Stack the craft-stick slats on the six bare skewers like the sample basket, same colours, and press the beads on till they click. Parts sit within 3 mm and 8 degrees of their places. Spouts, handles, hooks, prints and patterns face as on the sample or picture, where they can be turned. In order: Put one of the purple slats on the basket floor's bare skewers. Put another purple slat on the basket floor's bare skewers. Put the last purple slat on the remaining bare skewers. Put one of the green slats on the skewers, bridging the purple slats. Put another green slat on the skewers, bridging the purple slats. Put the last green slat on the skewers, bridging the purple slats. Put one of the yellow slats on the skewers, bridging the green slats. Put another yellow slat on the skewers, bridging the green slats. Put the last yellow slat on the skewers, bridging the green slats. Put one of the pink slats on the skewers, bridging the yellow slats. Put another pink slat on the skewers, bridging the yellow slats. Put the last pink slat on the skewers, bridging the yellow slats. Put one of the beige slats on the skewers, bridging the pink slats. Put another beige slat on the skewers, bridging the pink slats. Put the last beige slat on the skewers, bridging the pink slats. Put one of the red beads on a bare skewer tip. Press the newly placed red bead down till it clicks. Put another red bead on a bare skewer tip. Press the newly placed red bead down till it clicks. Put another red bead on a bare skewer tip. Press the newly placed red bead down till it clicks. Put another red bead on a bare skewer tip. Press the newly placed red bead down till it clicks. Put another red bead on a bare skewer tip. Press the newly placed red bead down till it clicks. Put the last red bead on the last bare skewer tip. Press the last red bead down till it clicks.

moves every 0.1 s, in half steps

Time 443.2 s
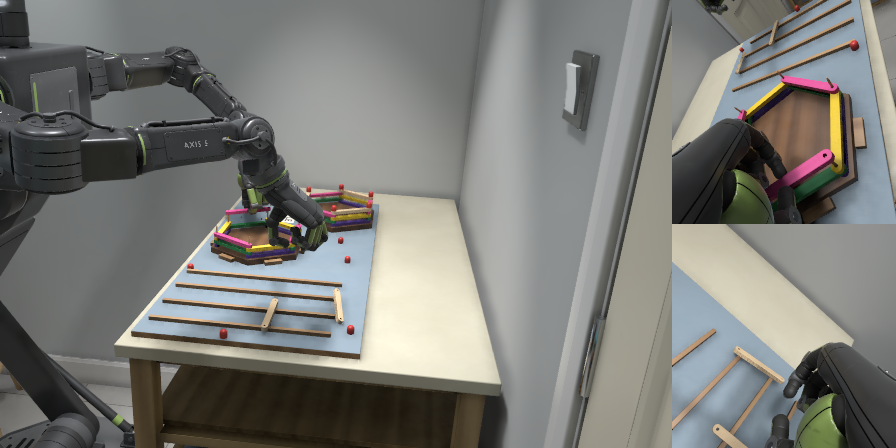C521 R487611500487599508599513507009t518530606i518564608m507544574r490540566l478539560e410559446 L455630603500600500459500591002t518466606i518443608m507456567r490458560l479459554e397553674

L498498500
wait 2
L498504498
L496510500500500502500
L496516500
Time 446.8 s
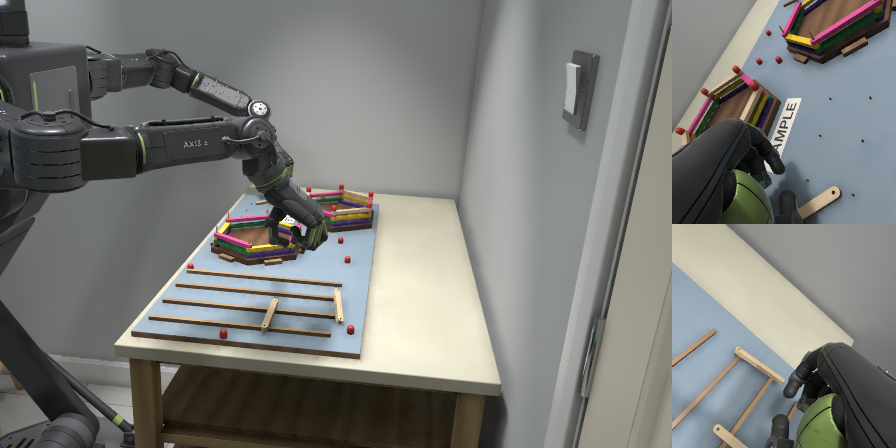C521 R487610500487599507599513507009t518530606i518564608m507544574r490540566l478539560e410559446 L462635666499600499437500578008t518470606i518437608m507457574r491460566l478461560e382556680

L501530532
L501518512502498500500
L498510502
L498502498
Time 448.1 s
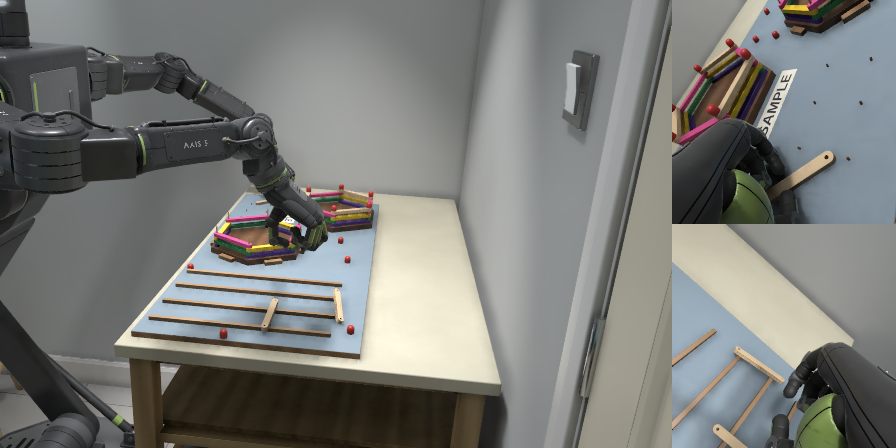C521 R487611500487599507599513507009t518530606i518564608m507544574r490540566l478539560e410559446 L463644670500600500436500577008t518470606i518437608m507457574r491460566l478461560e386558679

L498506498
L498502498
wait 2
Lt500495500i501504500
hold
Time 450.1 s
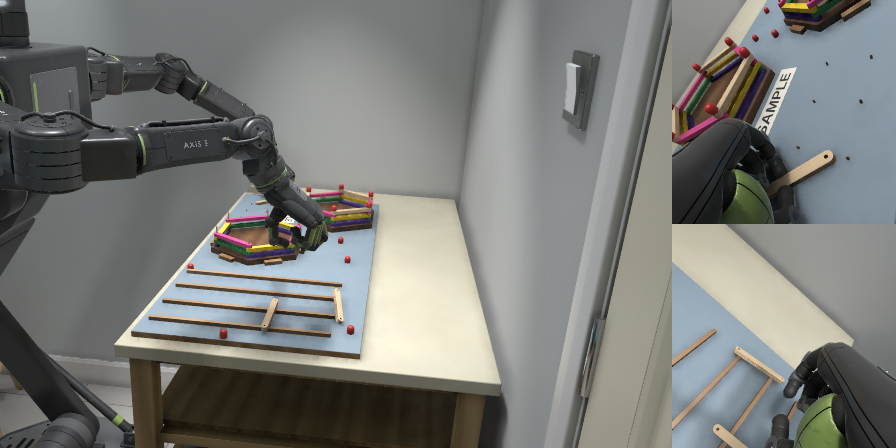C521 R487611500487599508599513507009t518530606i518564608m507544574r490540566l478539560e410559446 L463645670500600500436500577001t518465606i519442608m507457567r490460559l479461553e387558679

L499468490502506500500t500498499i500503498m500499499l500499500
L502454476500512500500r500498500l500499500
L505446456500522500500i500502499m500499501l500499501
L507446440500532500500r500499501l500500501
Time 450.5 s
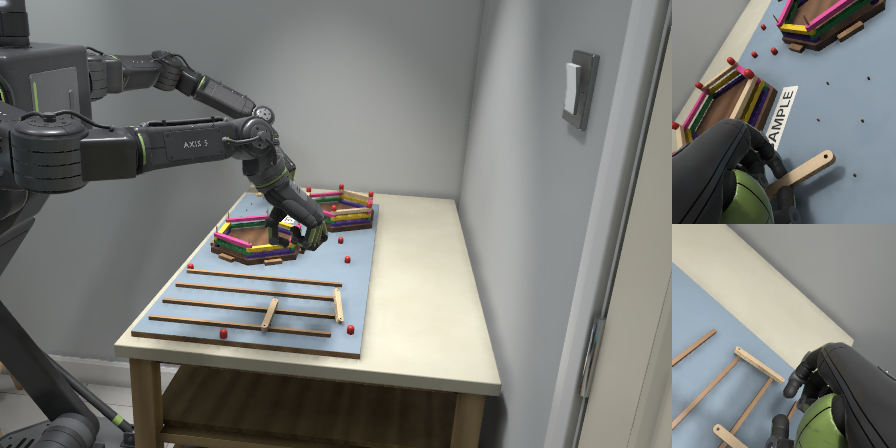C521 R487610500487599507599513507009t518530606i518564608m507544574r490540566l478539560e410559446 L463637666500600500443500582001t518466606i518443608m507456565r490459558l479459553e385556679

L510450431500536500500t500498500
L510456429500538500500m500500501r500500501
L510460427500540500500
L510466427500538500500t500498499m500500501l501500501
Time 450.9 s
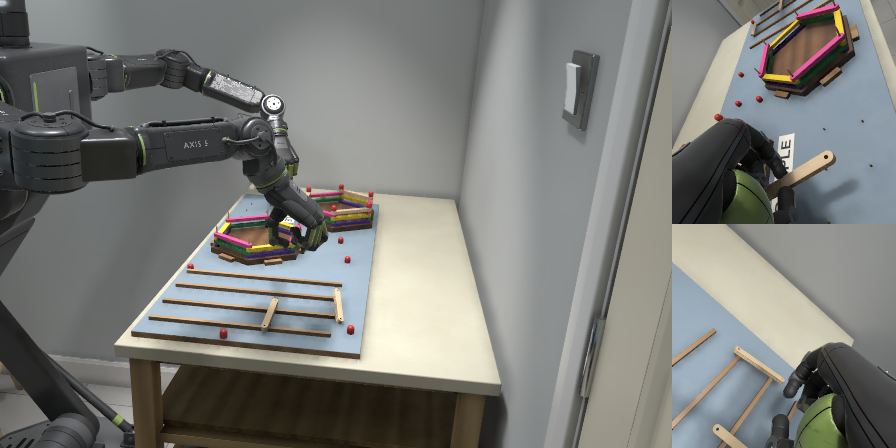C521 R487611500487599508599513507009t518530606i518564608m507544574r490540566l478539560e410559446 L466628651500600500468499595002t518466607i518443608m507456567r490458560l478460554e391555677

L510472427500538500500e550490478
L508478426500538500500e552490474
L510484429500538500500e553494468
L510490429500538502500e557498462
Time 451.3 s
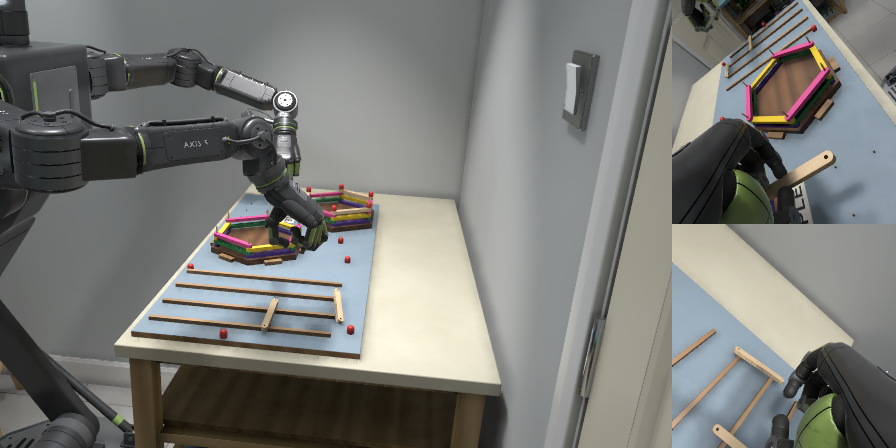C521 R487611500487599507599513507009t518530606i518564608m507544574r490540566l478539560e410559446 L469623636500600501496499600002t517466606i518443608m507456567r490458560l479460554e401553672

L510494429500538500500e557498460
L508496428500538500500
L508496428498538500500
L510498427498538500500
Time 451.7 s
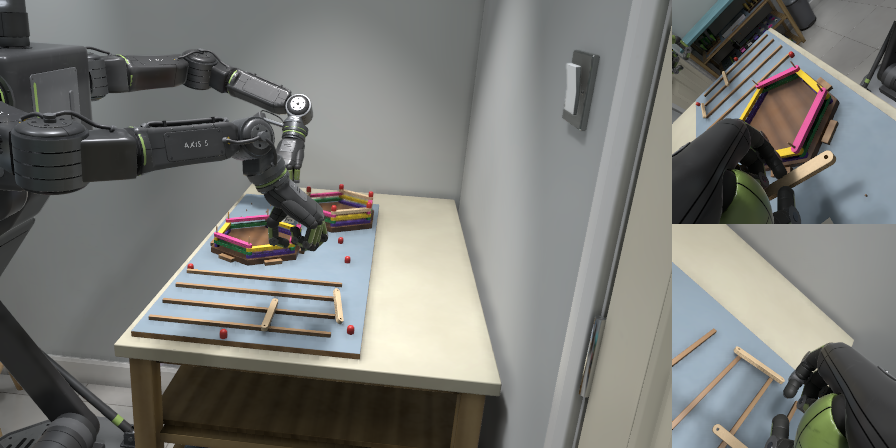C521 R487611500487599508599513507009t518530606i518564608m507544574r490540566l478539560e410559446 L471623620499600500524500597002t517466606i518443608m507456567r490458560l479460554e413553663

L510498427500538500500
L510498429502538500500e555500438
L507500436500534500500e549502440
L506502444500530500500e538502445
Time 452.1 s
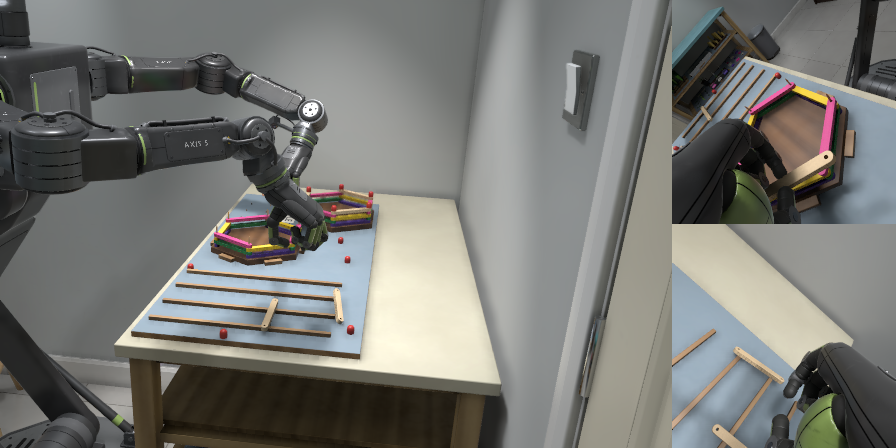C521 R487610500487599507599513507009t518530606i518564608m507544574r490540566l478539560e410559446 L473623607499600501547500588002t517466606i518443608m507456567r490458560l479460554e423554651

L503508460500522500500
L502510476500512498500
L499516492
L498516498500502500500
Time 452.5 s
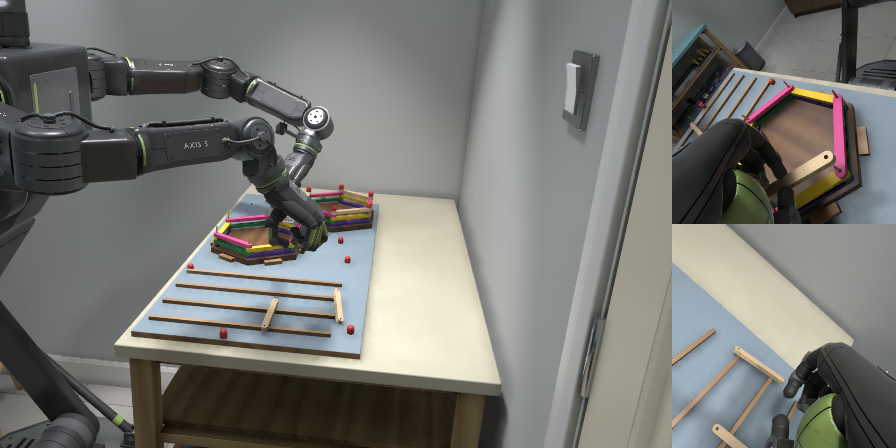C521 R487611499487599508599513507009t518530606i518564608m507544574r490540566l478539560e409559446 L475626600500600501559500581002t517466606i518443608m507456567r490458560l479460554e427555646

L498510500
L498504500
hold
hold
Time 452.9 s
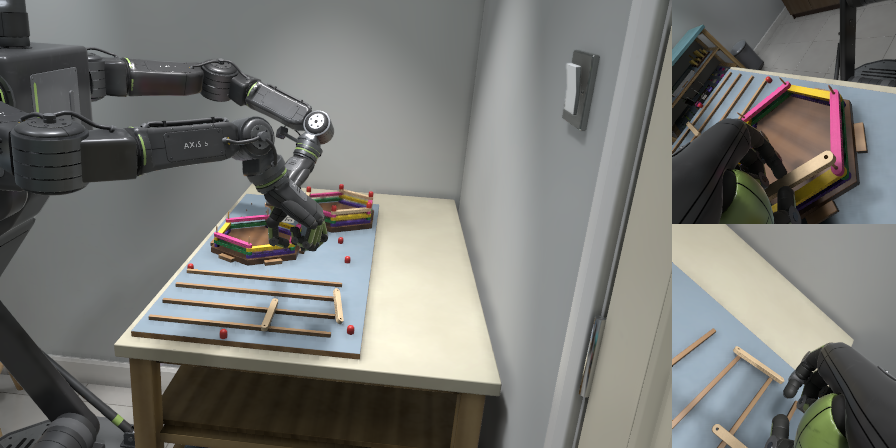C521 R487611499487599508599513507009t518530606i518564608m507544574r490540566l478539560e409559446 L475628600499600501559500580002t517466606i518443608m507456567r490458560l479460554e428557645

hold
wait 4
L500500502498494504500
L502504502493490507500
L502506500
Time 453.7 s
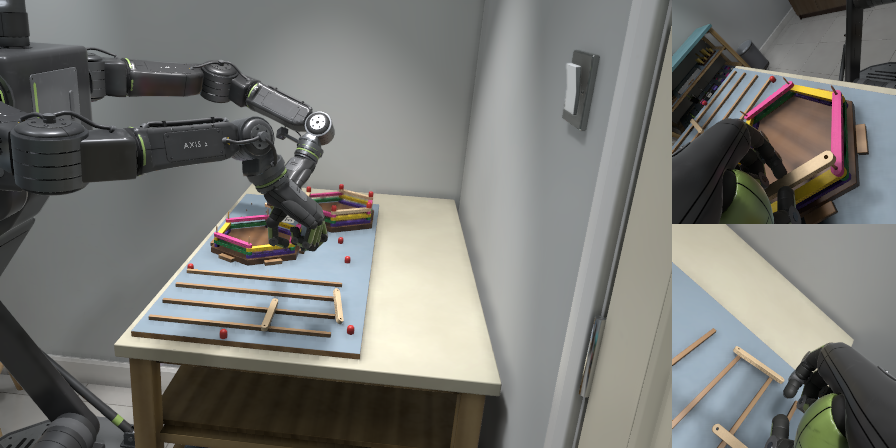C521 R487611499487599508599513507009t518530606i518564608m507544574r490540566l478539560e409559446 L475628600496600498556503583002t517466606i518443608m507456567r490458560l479460554e428558645

L500504500498498502500
L498502500
L496504498
L498504498
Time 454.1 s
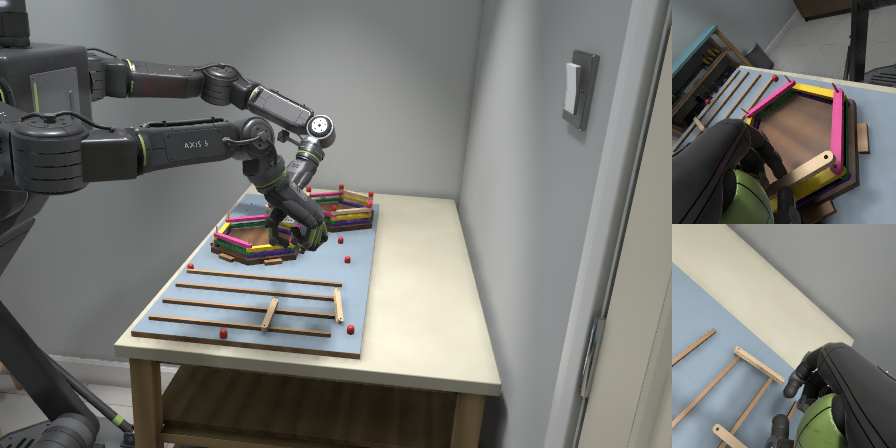C521 R487611500487599508599513507009t518530606i518564608m507544574r490540566l478539560e409559446 L475630600496600497555505583002t517466606i518443608m507456567r490458560l479460554e428559644

L498504500
L498502500
hold
hold
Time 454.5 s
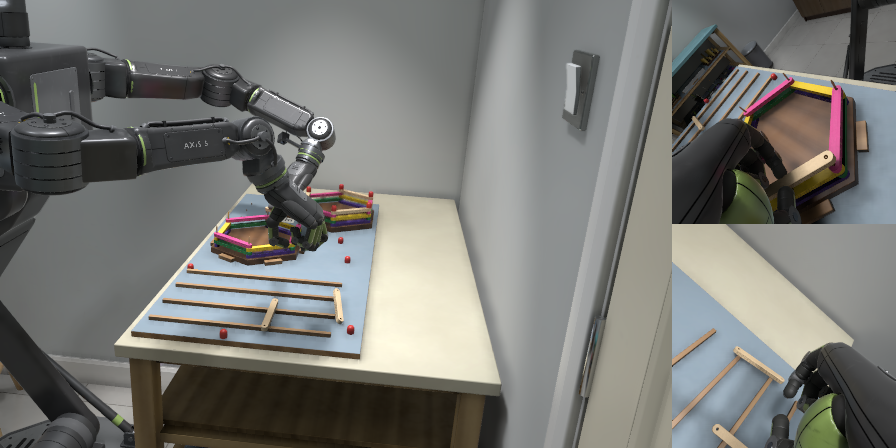C521 R487611500487599508599513507009t518530606i518564608m507544574r490540566l478539560e409559446 L475631600496600497556505583002t517466606i518443608m507456567r490458560l479460554e428560644

L496504498
L496510498
L498512498
L498510500
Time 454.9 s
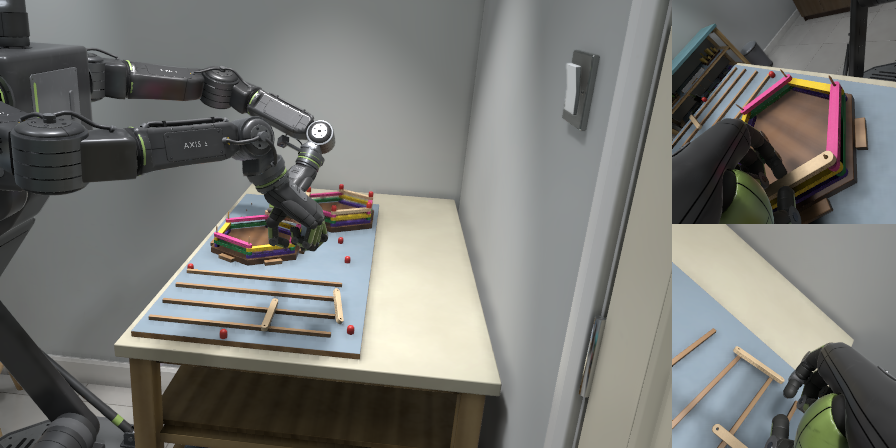C521 R487611500487599508599513507009t518530606i518564608m507544574r490540566l478539560e409559446 L475633600496600497556505583002t517466606i518443608m507456567r490458560l479460554e429561643

hold
hold
hold
R508500505500500498500 L498496500t500499500i500501499
R523504510500500496500 Lt500499500i500501500
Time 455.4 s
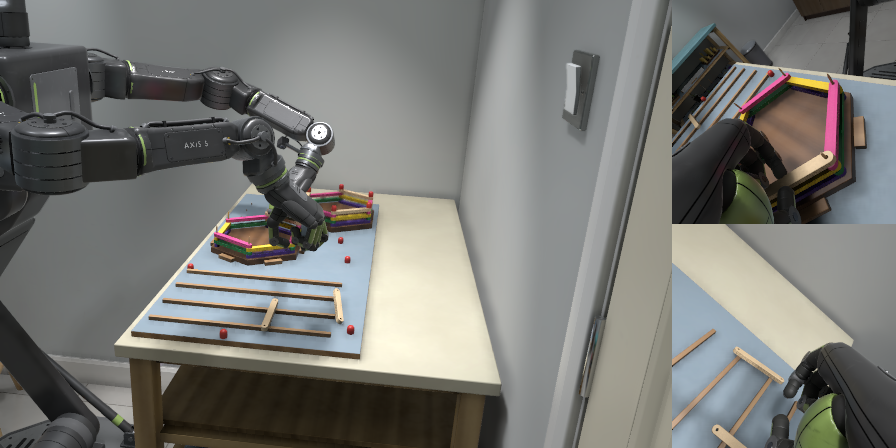C521 R488611500487599508599512507009t518530606i518564608m507544574r490540566l478539560e410559446 L475633600496600497556505583002t517466606i518442608m507456567r490458560l479460554e428561643

R549510518501500490500 L498494498t500502500i500498500
R568516525501502486500 L498494498t500505500i499496500
R572524528501502486500 L498490500t500505501i499496500
R564528525501500486500e528516554 L498484500500498500500t500503500i499496500m500500501r500500501
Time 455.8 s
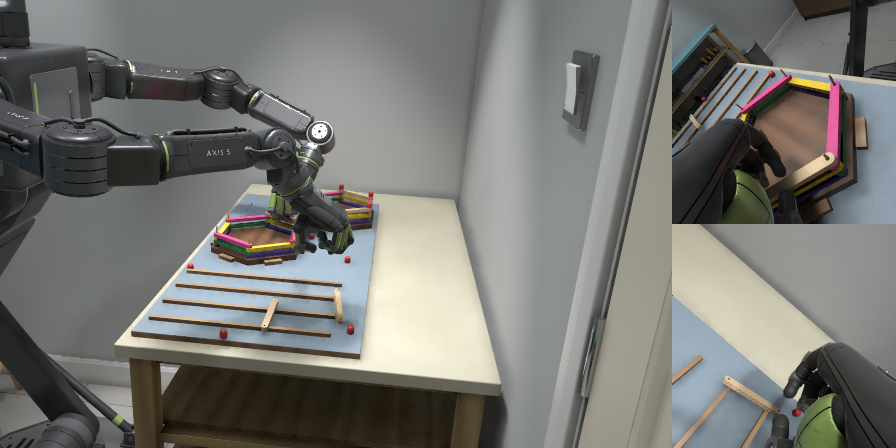C521 R502614505495600508600505506009t518530606i518564608m507544574r490540566l478539560e416562456 L475633600496600497556505583008t517470607i518439608m507456567r490458560l479460554e428561643

R545534516499500488500 L500470500500494500500t500500499m500501504r500501503l500500502
R525540510 L506458498500488498500t500499499m500501505r500501504l500500503
R510546505500502496500 L516452495500478498500m500500505r500501504e498474506
R502548500 L525452494502468500500
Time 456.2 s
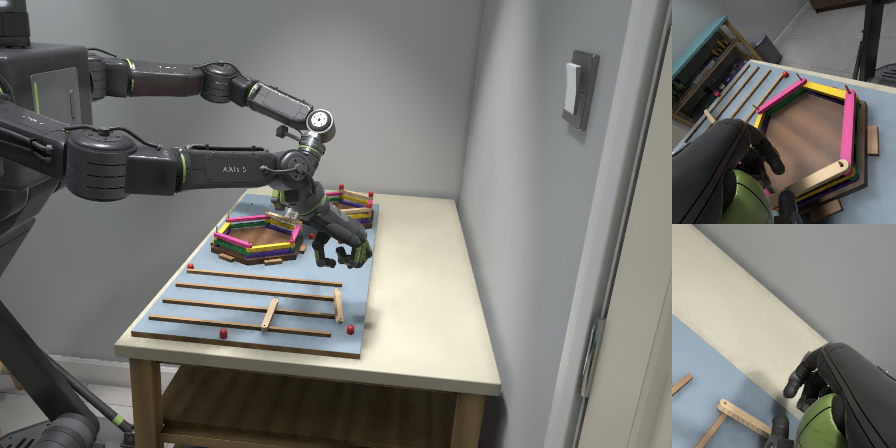C521 R509623507500600508600500506009t518530606i518564608m507544574r490540566l478539560e419566463 L478625600497600497547504588008t517470606i518437608m507457572r490460564l479460557e427557646

R498550498 L529454494502464500500r500500502l500500501
R496550498 L531456494502462498500m499500501l500501501
R496542498 L531458494500462498500
R496534500 L531462494500460498500l500501501
